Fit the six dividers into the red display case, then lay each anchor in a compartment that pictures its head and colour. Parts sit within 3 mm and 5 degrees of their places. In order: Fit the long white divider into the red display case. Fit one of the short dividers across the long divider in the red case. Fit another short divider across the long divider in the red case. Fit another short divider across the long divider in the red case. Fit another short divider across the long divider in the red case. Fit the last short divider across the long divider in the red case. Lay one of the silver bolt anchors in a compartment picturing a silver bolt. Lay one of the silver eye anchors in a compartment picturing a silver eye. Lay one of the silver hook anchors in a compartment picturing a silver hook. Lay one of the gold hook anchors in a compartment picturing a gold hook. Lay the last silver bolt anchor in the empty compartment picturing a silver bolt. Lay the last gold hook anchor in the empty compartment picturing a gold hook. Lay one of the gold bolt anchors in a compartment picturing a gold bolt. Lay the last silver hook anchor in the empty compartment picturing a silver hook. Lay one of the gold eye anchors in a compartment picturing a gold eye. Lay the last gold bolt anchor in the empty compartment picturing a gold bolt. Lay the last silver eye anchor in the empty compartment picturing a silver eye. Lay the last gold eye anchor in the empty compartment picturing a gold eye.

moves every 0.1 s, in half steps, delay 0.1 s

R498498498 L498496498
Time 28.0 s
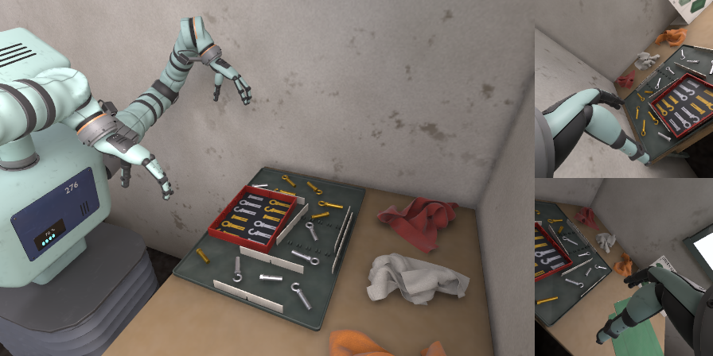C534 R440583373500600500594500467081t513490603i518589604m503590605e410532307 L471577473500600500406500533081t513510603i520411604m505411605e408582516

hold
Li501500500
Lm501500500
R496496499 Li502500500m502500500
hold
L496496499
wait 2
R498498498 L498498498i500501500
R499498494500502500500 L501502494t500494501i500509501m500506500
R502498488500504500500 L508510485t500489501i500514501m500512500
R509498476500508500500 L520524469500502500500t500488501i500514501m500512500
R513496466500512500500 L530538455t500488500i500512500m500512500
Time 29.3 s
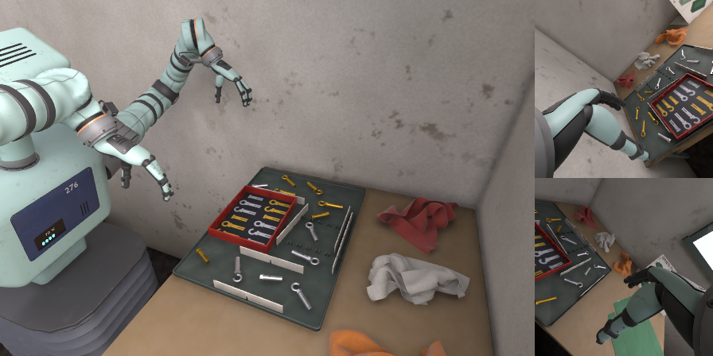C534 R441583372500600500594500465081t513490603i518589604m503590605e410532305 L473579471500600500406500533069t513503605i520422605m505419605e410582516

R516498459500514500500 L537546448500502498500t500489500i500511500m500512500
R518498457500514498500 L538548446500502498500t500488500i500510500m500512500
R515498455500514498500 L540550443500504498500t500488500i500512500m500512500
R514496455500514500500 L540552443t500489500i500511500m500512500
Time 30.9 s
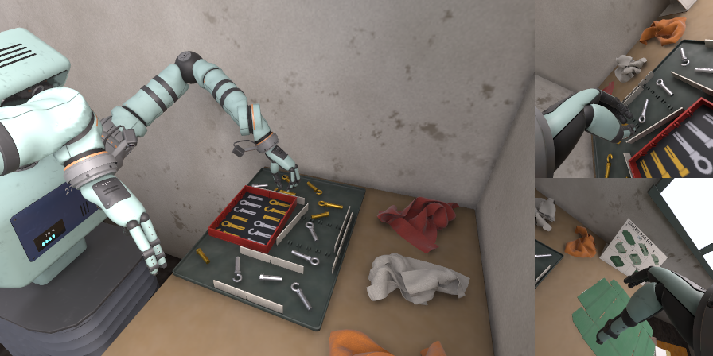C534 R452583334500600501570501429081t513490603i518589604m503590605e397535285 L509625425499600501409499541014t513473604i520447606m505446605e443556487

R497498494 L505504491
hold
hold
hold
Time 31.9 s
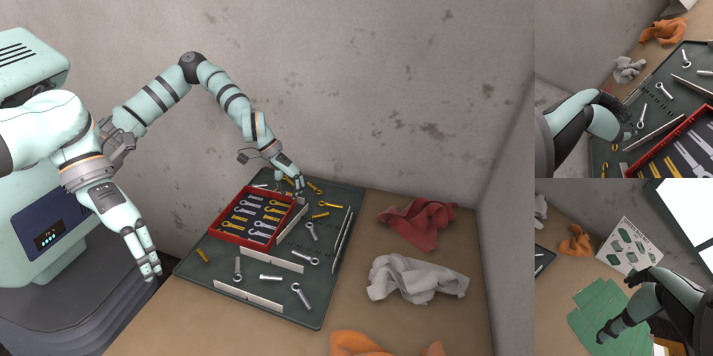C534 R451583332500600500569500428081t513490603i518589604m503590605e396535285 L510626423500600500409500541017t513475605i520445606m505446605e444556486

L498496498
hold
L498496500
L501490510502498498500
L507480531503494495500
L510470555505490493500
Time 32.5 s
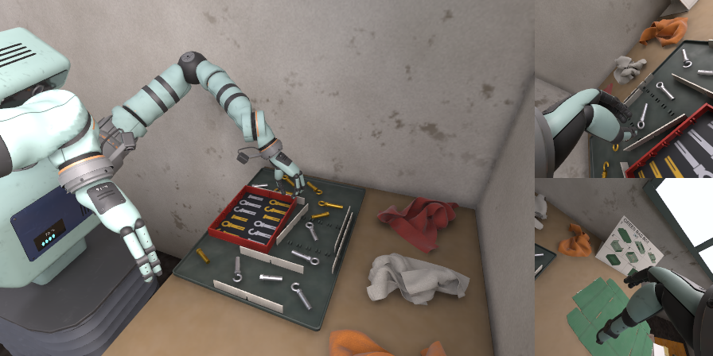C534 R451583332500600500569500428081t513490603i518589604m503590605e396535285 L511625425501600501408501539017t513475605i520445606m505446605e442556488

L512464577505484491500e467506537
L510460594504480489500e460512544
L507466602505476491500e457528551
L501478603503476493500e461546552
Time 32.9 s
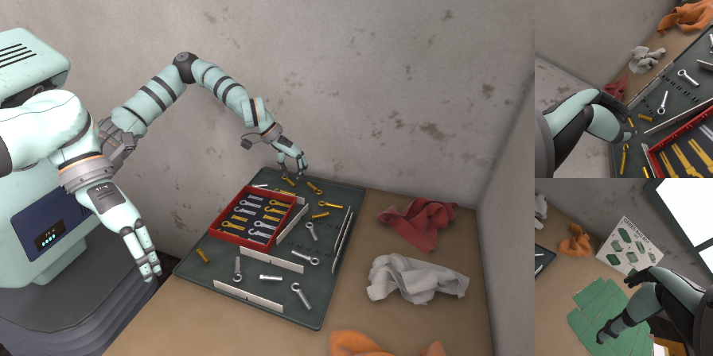C534 R451583332500600500569500428081t513490603i518589604m503590605e396535285 L514618443507600504404506528017t513475605i520445606m505446605e433561499

L494496592500478498500e467566551
L490516568496482501500e478580542
L489536534495488505500e498594527
L491548497493496509500e516604512
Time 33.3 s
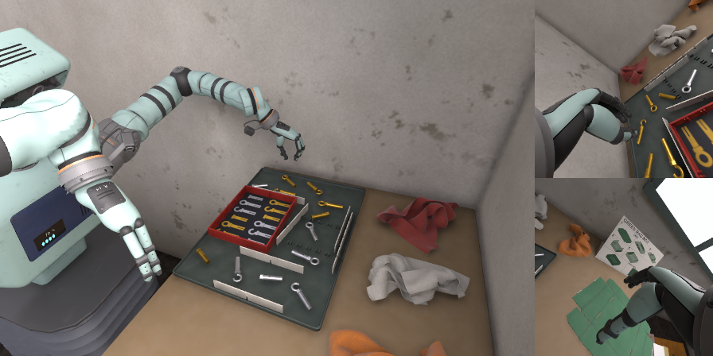C534 R451583332500600500569500428081t513490603i518589604m503590605e396535285 L513620461508600503401507513017t513475605i520445606m505446605e428580509

L496550460493506509500e531608493
L497546430495514509500e547602475
L500534407497520507500e560590457
L498522393499524504500e561578448
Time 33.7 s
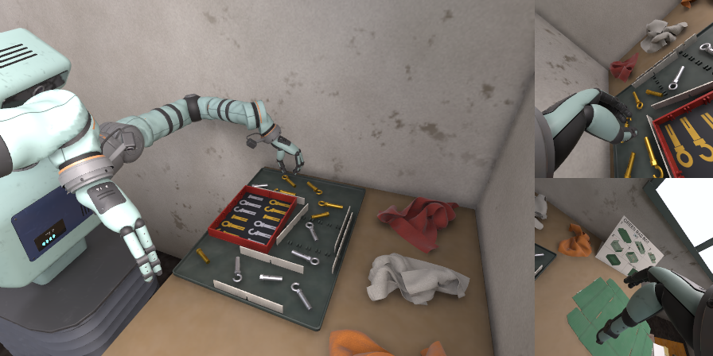C534 R451583332500600500569500428081t513490603i518589604m503590605e396535285 L513631450500600498402501519017t513475605i520445606m505446605e437601504

L496510391500526502500e560560442
L495500402502524500500e554544443
L494494420502520498500e543532451
L493492442502514498500
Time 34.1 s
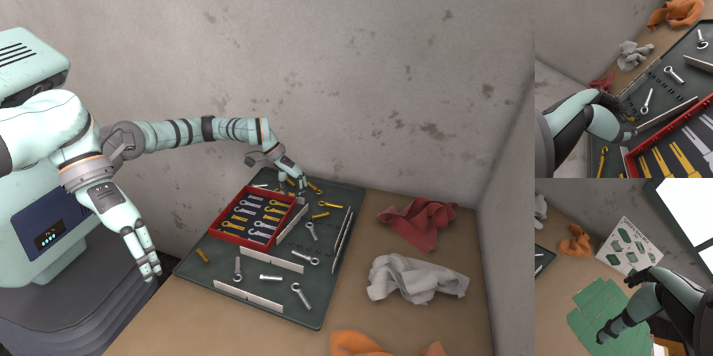C534 R451583332500600500569500428081t513490603i518589604m503590605e396535285 L513633428499600500407499536017t513475605i520445606m505446605e449611492

L493494469500508498500
hold
L496496499
hold
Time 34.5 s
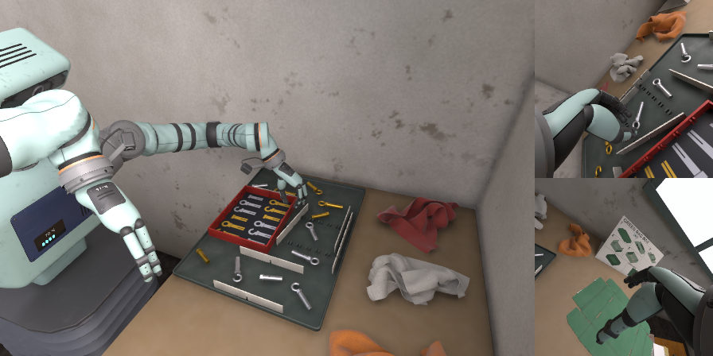C534 R451583332500600500569500428081t513490603i518589604m503590605e396535285 L512633422500600500409500541017t513475605i520445606m505446605e451612490

hold
L508498489500502498500t500499500i500501500
L522496474497502494500t500494499i500503499m500502499
L545496453494504489500t500498500i500503500m500502500
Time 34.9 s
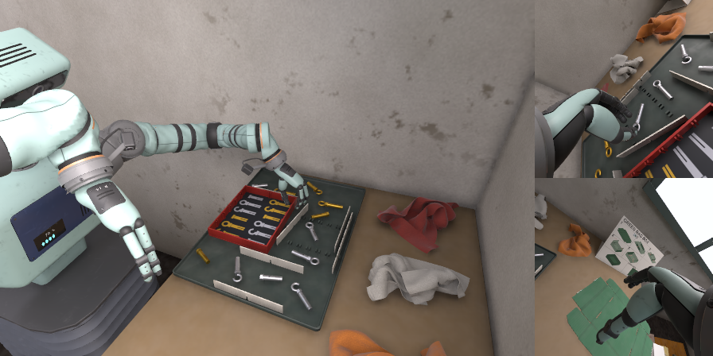C534 R451583332500600500569500428081t513490603i518589604m503590605e396535285 L515633419501600499409502542015t513474605i520447605m505446605e453613488

L566498431493508483500t500495499i500503499m500503499
L581504417491510479500t500501500i500501500m500501500
L584516412489510479500
L572542424491508481500
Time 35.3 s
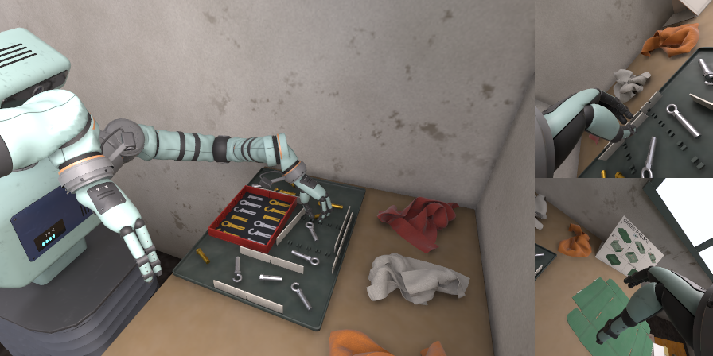C534 R451583332500600500569500428081t513490603i518589604m503590605e396535285 L532635403513599492413515547011t513472604i520449605m505448605e461620471

L554562441493506483500
L529556467494502489500
L510540486
L500520498499500496500
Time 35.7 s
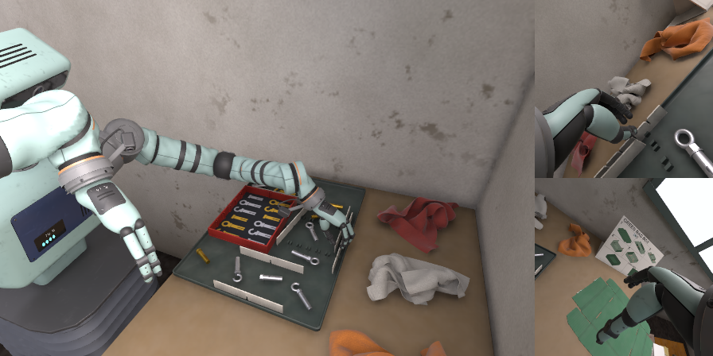C534 R451583332500600500569500428081t513490603i518589604m503590605e396535285 L540647394520597488416523549012t513473604i520449605m505448605e461627462

hold
hold
hold
L498502498
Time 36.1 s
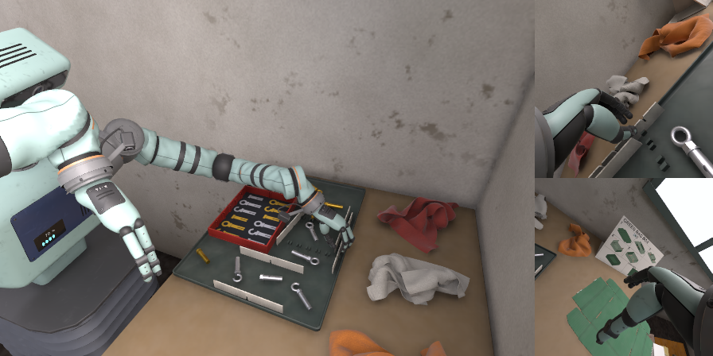C534 R451583332500600500569500428081t513490603i518589604m503590605e396535285 L540648394521597488416524549012t513473604i520449605m505448605e461627462

L498508498498500500500
L498514498
L498518500
L498516500
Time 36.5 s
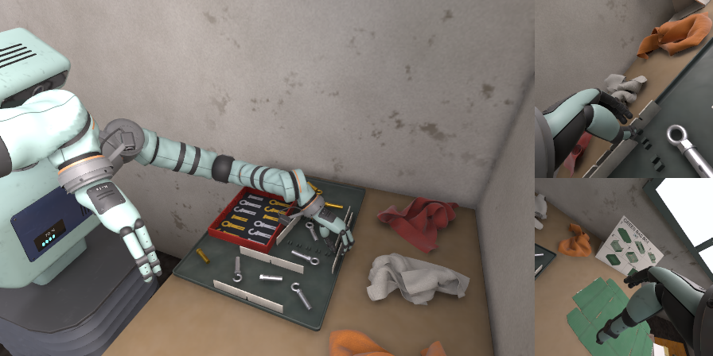C534 R451583332500600500569500428081t513490603i518589604m503590605e396535285 L540651394520597487416524549012t513473604i520449605m505448605e460629462

L498508500
L498502500
hold
hold
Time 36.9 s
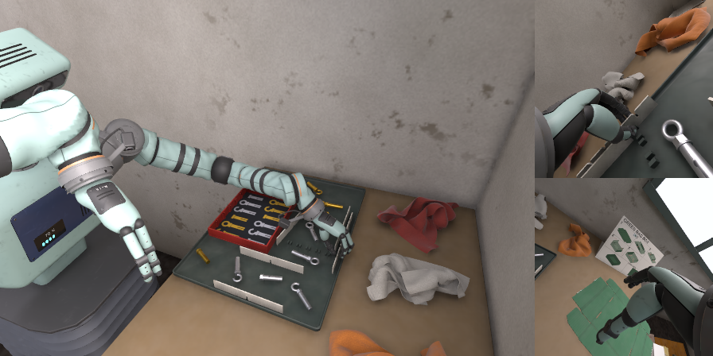C534 R451583332500600500569500428081t513490603i518589604m503590605e396535285 L541653394520597487416524549012t513473604i520449605m505448605e460629462

hold
Lt500496500i500504500m500504500
hold
Lt500496500i500505500m500504500
Lt500496500i500505500m500504500
Lt500496500i500505500m500504500
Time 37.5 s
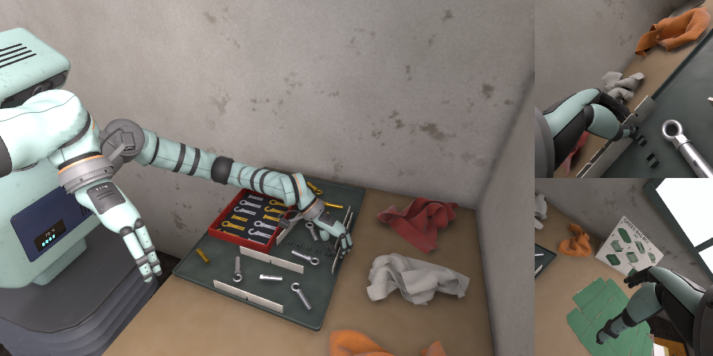C534 R451583332500600500569500428081t513490603i518589604m503590605e396535285 L541653394520597487416524549004t513469604i520453605m505452605e460629461

Lt500498500m500505500
Li500502499m500499500
Lm500499500
hold
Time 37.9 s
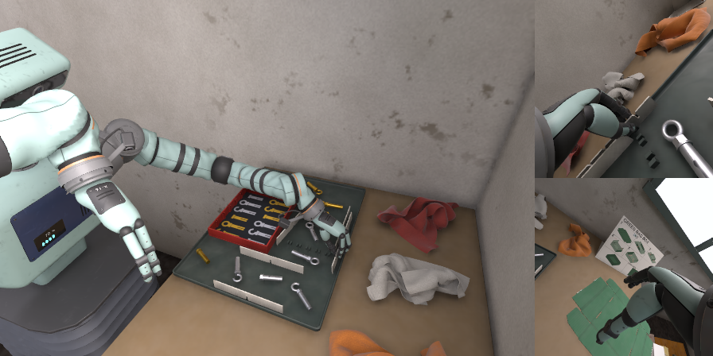C534 R451583332500600500569500428081t513490603i518589604m503590605e396535285 L540653394521597487416524549001t513468605i520455606m505455605e460629461

hold
Lt500497499
Lt500495498i499503499m500501499
hold
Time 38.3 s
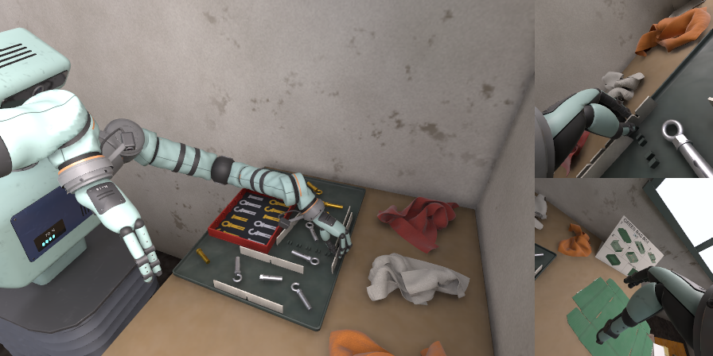C534 R451583332500600500569500428081t513490603i518589604m503590605e396535285 L541653394520597487416524549001t513468605i520455605m505455605e460629461

Lt500495498i499504499m500502499
hold
hold
L498482500
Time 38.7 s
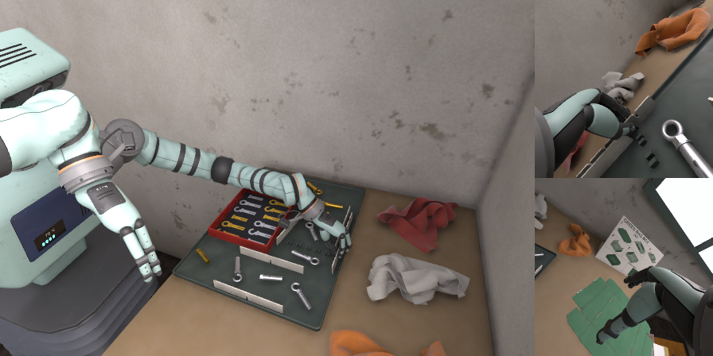C534 R451583332500600500569500428081t513490603i518589604m503590605e396535285 L541653394520597487416524549000t513467604i520455606m505455604e460629461

L496462501
L496436501
L495420507
L486430528503500504500
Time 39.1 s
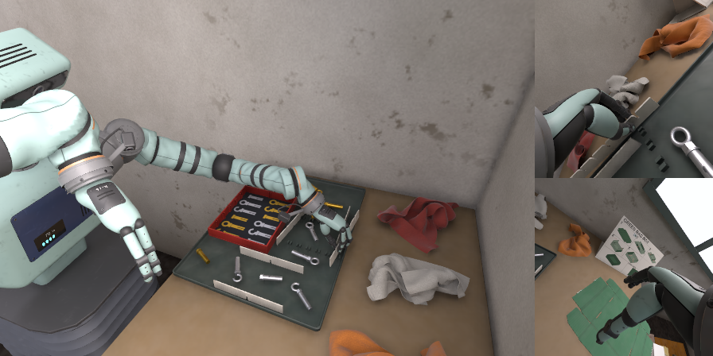C534 R451583332500600500569500428081t513490603i518589604m503590605e396535285 L540643394521597487416524549000t513467604i520456605m506455605e462625463

L477452552505500507500
L469474575508500511500
L463490592508500515500
L460496599508500515500
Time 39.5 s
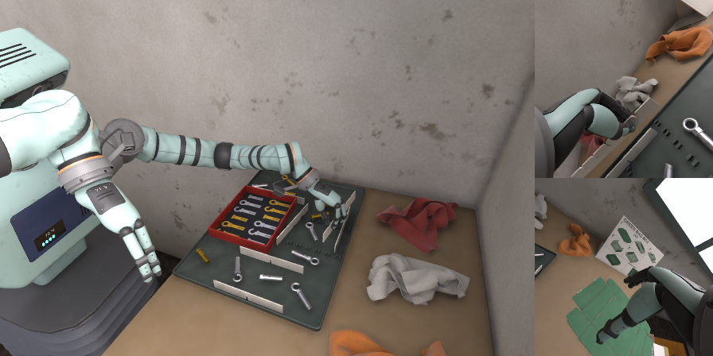C534 R451583332500600500569500428081t513490603i518589604m503590605e396535285 L535635407515598491415517549000t513467604i520456605m506455605e459619475

L459498601510502515500e465480566
L460498597510502515500
L464496584508500515500
L475496560506498511500
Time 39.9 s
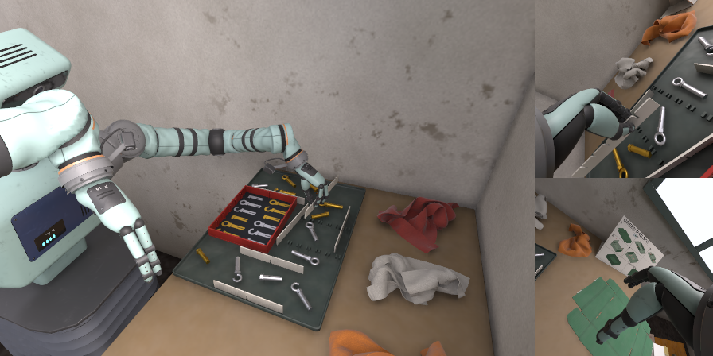C534 R451583332500600500569500428081t513490603i518589604m503590605e396535285 L527635429505600498414505551000t513467604i520456605m506455605e451614489

L485498537505500507500
L493498517
hold
hold
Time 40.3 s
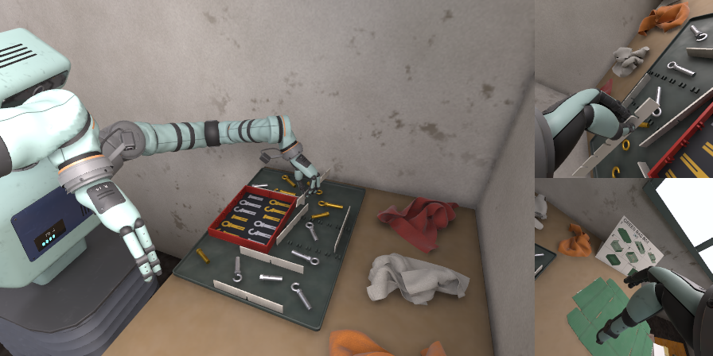C534 R451583332500600500569500428081t513490603i518589604m503590605e396535285 L524635436500600500414500551000t513467604i520456605m506455605e449612492

hold
L496498499t502495499
R496492501 L496500499
R496482501e495484505 Le499500492
R496474499e489470508 L498498500e494496489
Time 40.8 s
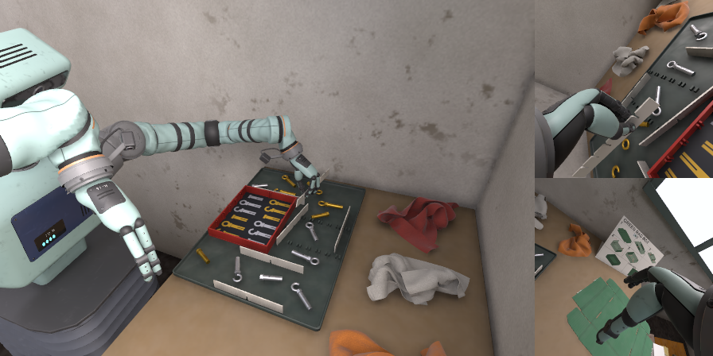C534 R451582332500600500569500428081t513490603i518589604m503590605e396533285 L524636436500600500414500551000t513467604i520456605m506455605e448612492

R494468499e487460508 Le492490487
R494466499e489460508 Le492488487
R496462499e489458510 Le490486485
R500462498e489456510 Le490484485
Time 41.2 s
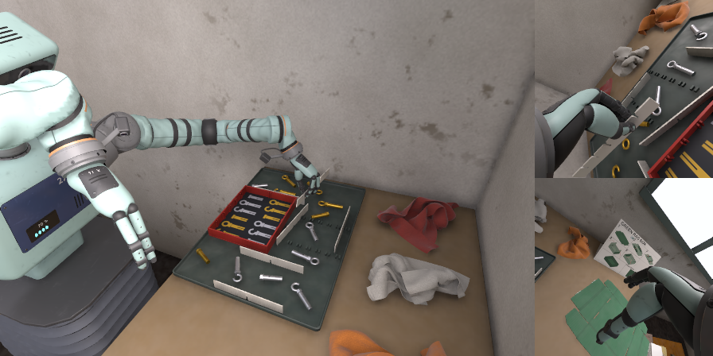C534 R450575332500600500569500428081t513490603i518589604m503590605e392524287 L524635436500600500414500551000t513467604i520456605m506455605e446608490

R500462498e489456510 Le490482485
R498464498e491460507 L498498498e490484485
R498468498e493464507 Le492484487
R500474498e495470507 L496496499e492486489
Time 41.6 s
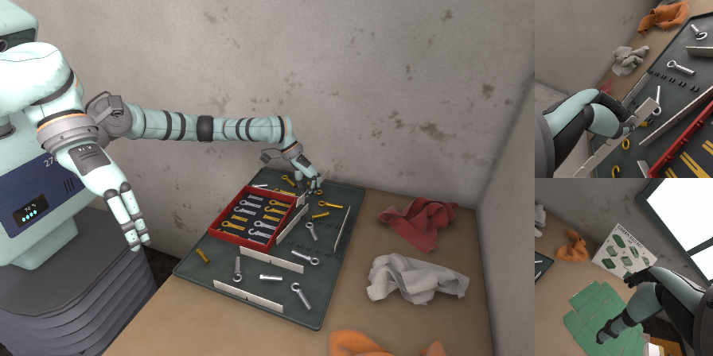C534 R451567332500600500569500428081t513490603i518589604m503590605e390514289 L524636436500600500414500551000t513467604i520456605m506455605e444604488

R500480498e495476507 L498494498e495490491
R500486498e497484505 Le499494494
R498494498e500494502
hold
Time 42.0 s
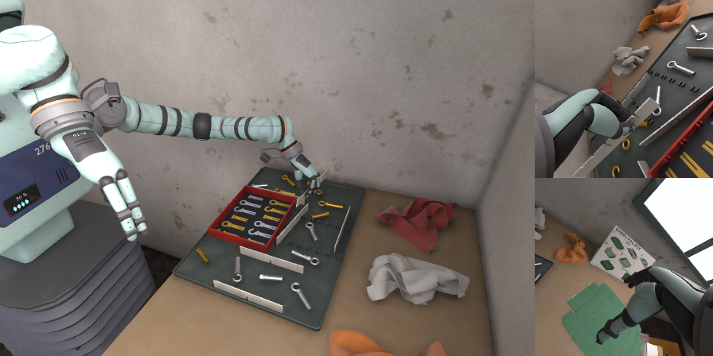C534 R451564332500600500569500428081t513490603i518589604m503590605e389510290 L524635436500600500414500551000t513467604i520456605m506455605e443602487

hold
L494494499
L485494496500498500500
L475494492500498502500
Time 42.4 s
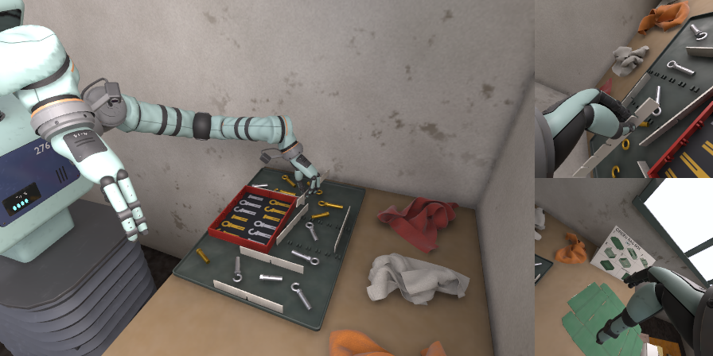C534 R451564332500600500569500428081t513490603i518589604m503590605e389510290 L523635436500600500414500550000t513467604i520456605m506455605e442602487

L451494483503496504500
L427496474505494505500
L413496470505494507500
L404494468505494509500
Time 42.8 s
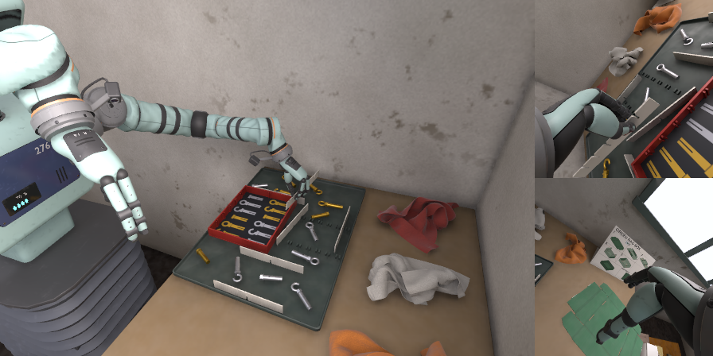C534 R451564332500600500569500428081t513490603i518589604m503590605e389510290 L511636432497600503412496547000t513467604i520456605m506455605e438602492

L402496468505494509500
L404498468505494509500
L410510469503494510500
L419522472503494510500e492518497
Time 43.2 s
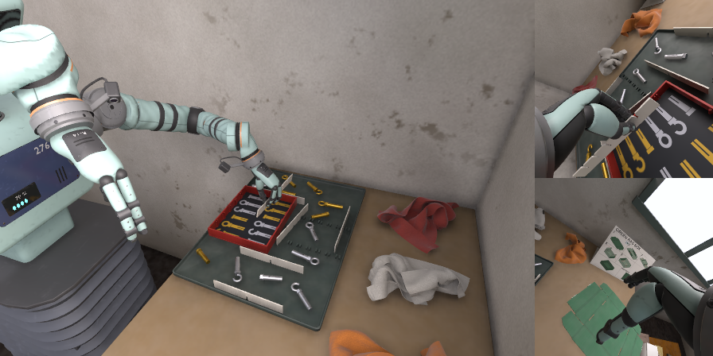C534 R451564332500600500569500428081t513490603i518589604m503590605e389510290 L491636425491599506410489543000t513467604i520456605m506455605e435601495

L441526480503496508500
L464524487
L483514494
L493502497500500502500
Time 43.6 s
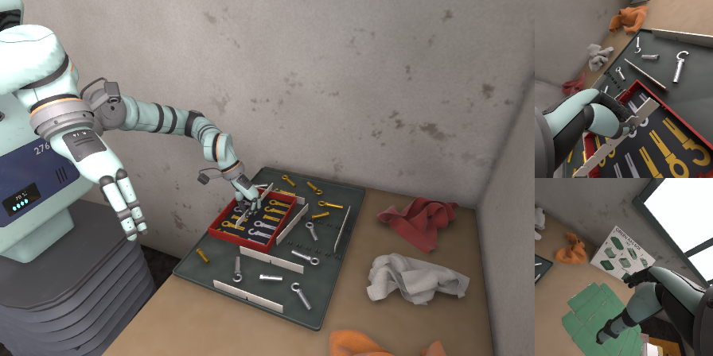C534 R451564332500600500569500428081t513490603i518589604m503590605e389510290 L480642421487599507410485540000t513467604i520456605m506455605e433605495

hold
hold
L498496500504498499500
L500496500508498499500
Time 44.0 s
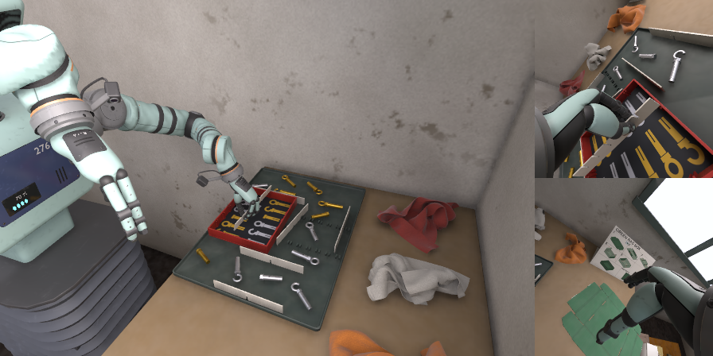C534 R451564332500600500569500428081t513490603i518589604m503590605e389510290 L480642421486599508410484540000t513467604i520456605m506455605e434604494

L502498498510496497500
L502500498512494496500t500495498i499502499m499503498
L500500498510496497500
hold
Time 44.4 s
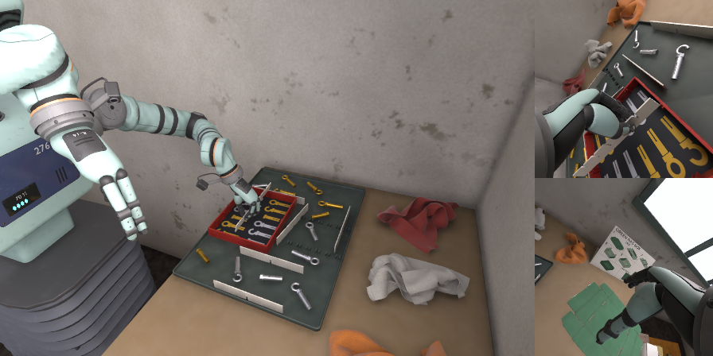C534 R451564332500600500569500428081t513490603i518589604m503590605e389510290 L480643421488598515408483536000t513467604i520456605m505455604e436605492

L498498500
hold
hold
hold
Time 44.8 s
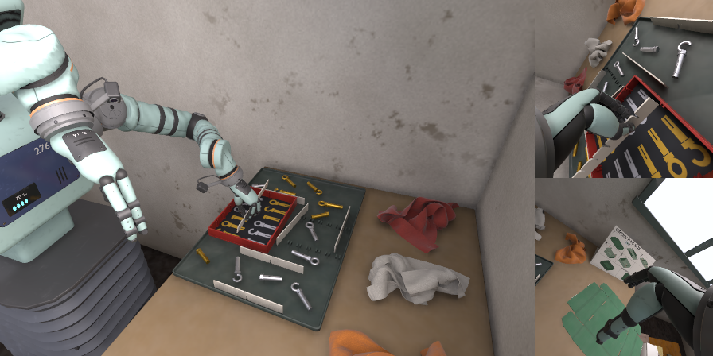C534 R451564332500600500569500428081t513490603i518589604m503590605e389510290 L480643421489598516408484536000t513467604i520456605m505456604e436605492

L496502499497504505500
R498498498 L496506499493508507500
L498506500
L498506500498502500500
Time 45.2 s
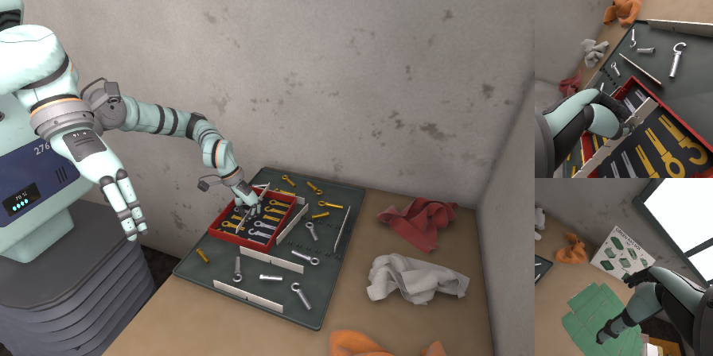C534 R451564332500600500569500428081t513490603i518589604m503590605e389510290 L480644421486598513410482539000t513467604i520456605m505456604e435605493

L498506500
L498504498
L495500497
hold
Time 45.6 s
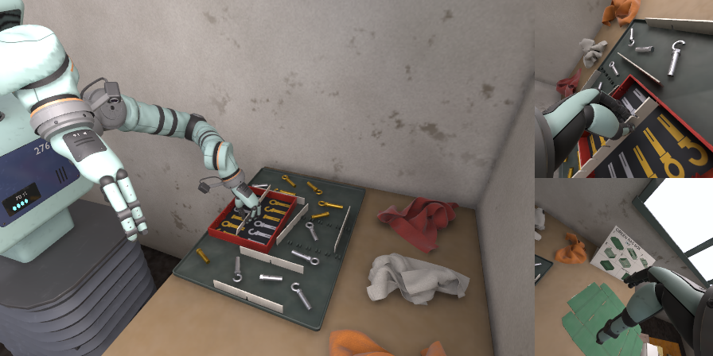C534 R451564332500600500569500428081t513490603i518589604m503590605e389510290 L480646421486598513410482540000t513467604i520456605m505456604e434606492

L498498498498500500500m500502500
L498500498
L498500500498500500500
hold
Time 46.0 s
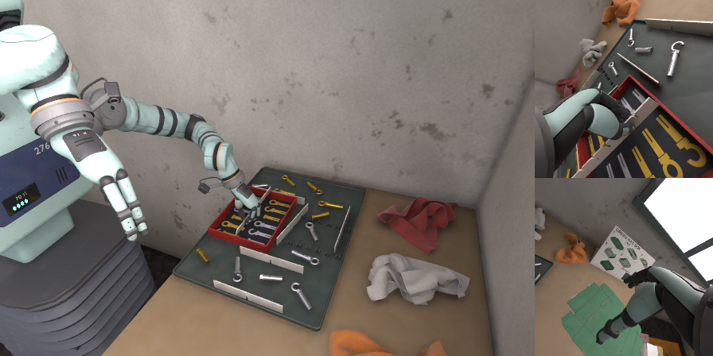C534 R451564332500600500569500428081t513490603i518589604m503590605e389510290 L480647421485598511410482540000t513467604i520456605m505455605e434606493

L502498500
L504498497
L504498497500500498500
L502498498497500496500
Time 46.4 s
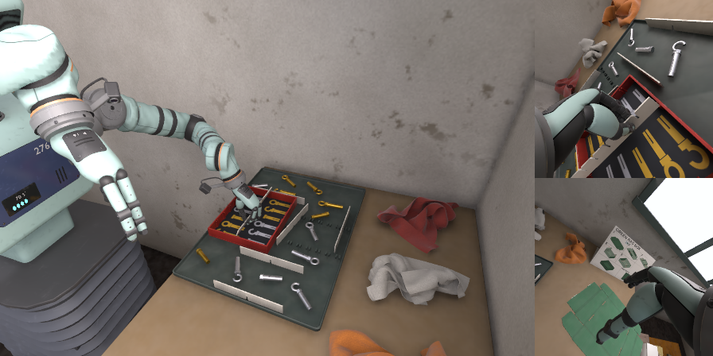C534 R451564332500600500569500428081t513490603i518589604m503590605e389510290 L481647421486598511410482540000t513467604i520456605m505455605e434607492

L496498501494500487500
L490498501491500479500
L488498504491500477500
L488498504491500479500
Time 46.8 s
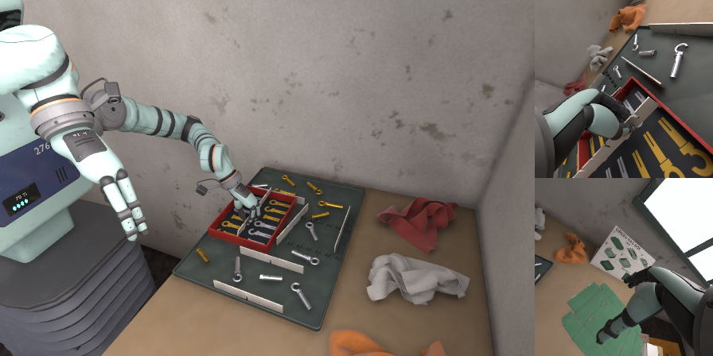C534 R451564332500600500569500428081t513490603i518589604m503590605e389510290 L480647421498600506409496541000t513468604i520456605m505455605e428609496

L492498501494500487500
hold
hold
hold
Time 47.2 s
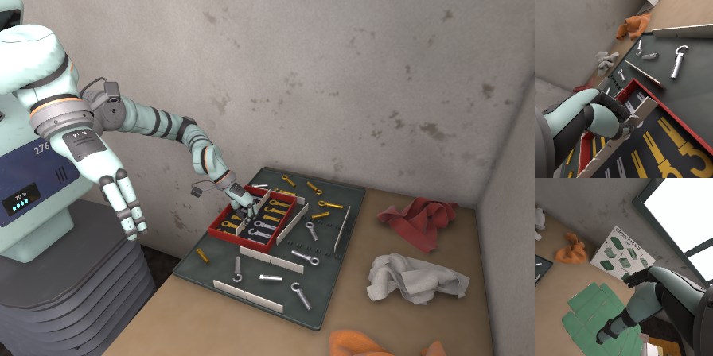C534 R451564332500600500569500428081t513490603i518589604m503590605e389510290 L480647421504600503409503541000t513467604i520456605m505455605e425610497

hold
L498498500
L498500500
hold
hold
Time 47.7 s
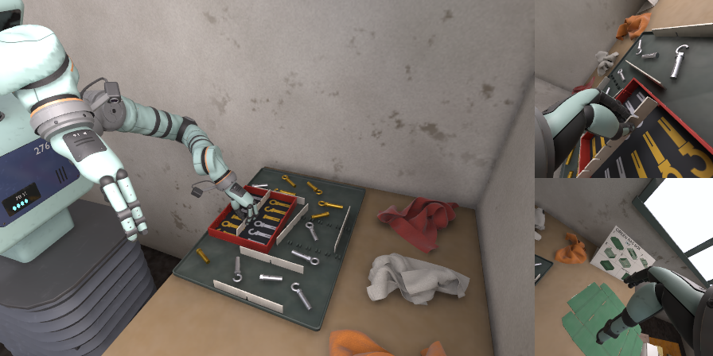C534 R451564332500600500569500428081t513490603i518589604m503590605e389510290 L480648421504600503409503541000t513467604i520456605m505455605e425610497

hold
L498490498
L498484498
L498478500
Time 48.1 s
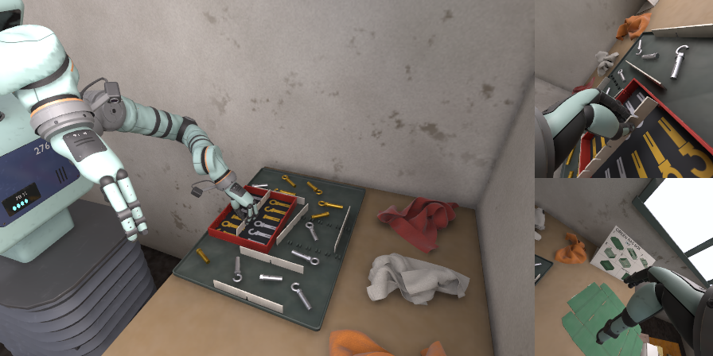C534 R451564332500600500569500428081t513490603i518589604m503590605e389510290 L480646421504600503409503541000t513467604i520456605m505455605e425610497

L498476500
L498478498
L498482498
hold
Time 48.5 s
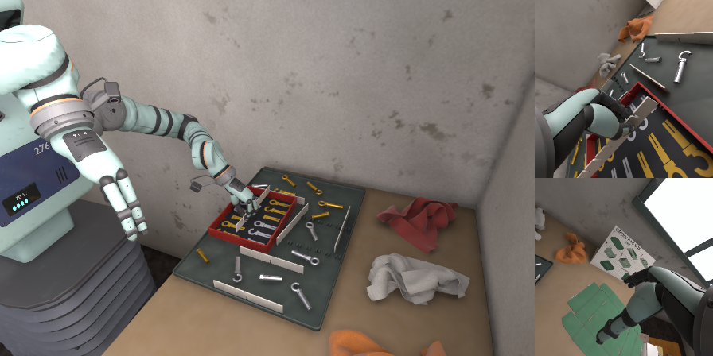C534 R451564332500600500569500428081t513490603i518589604m503590605e389510290 L480642421504600503409503541000t513467604i520456605m505455605e427608497

L498494500
hold
hold
L498496498502500502500
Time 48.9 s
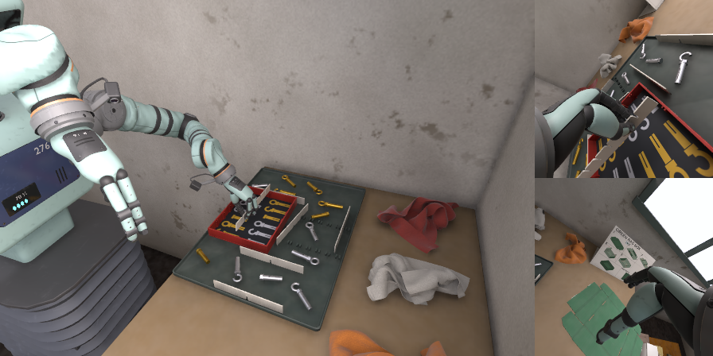C534 R451564332500600500569500428081t513490603i518589604m503590605e389510290 L480642421504600503409503541000t513467604i520456605m505455605e427607498

L500496498507500505500
L499498496512500510500
L501498496516502514500
L501498496518502515500
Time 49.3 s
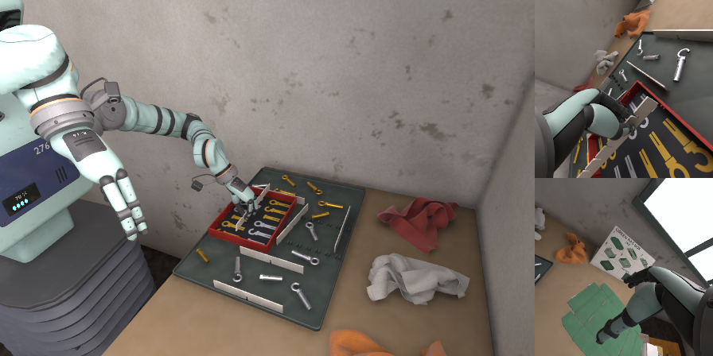C534 R451564332500600500569500428081t513490603i518589604m503590605e389510290 L480642421497599511409493541000t513467604i520456605m505455605e432606495

L501498496516500512500
L500500498509500507500
L498502498m500503498
hold
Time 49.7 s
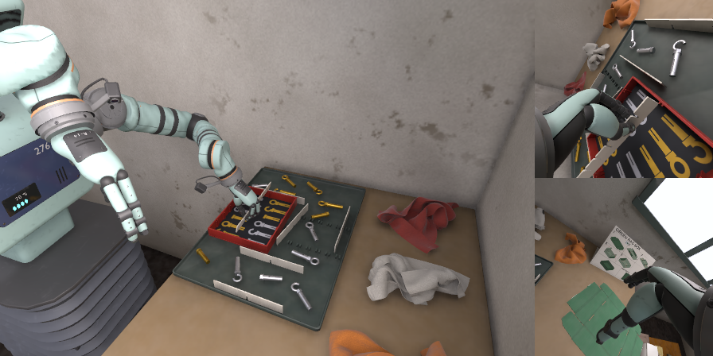C534 R451564332500600500569500428081t513490603i518589604m503590605e389510290 L480643421491598519410484540000t513467604i520456605m505456605e436605491

hold
L498496500
hold
hold
L498502500496500503500
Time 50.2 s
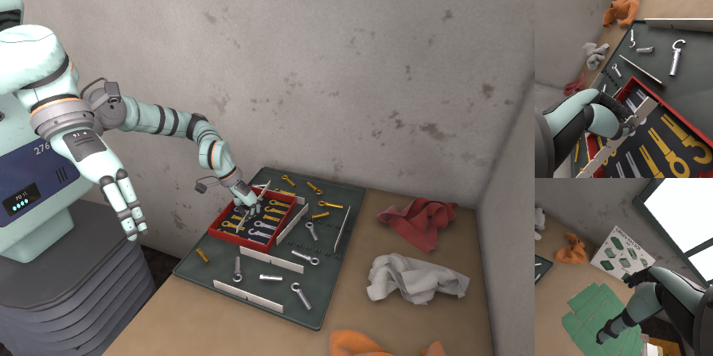C534 R451564332500600500569500428081t513490603i518589604m503590605e389510290 L480643421491598518410484540000t513468604i520456605m505456605e436605491

L498506502495500505500
L498506502496500503500
L496506501
L496504499
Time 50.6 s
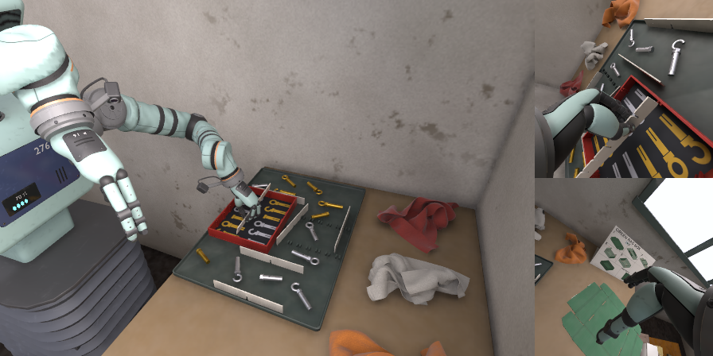C534 R451564332500600500569500428081t513490603i518589604m503590605e389510290 L480645421489598516410483541000t513468604i520456605m505456604e435606492

L498504498
L497502496
hold
L498498498498500500500
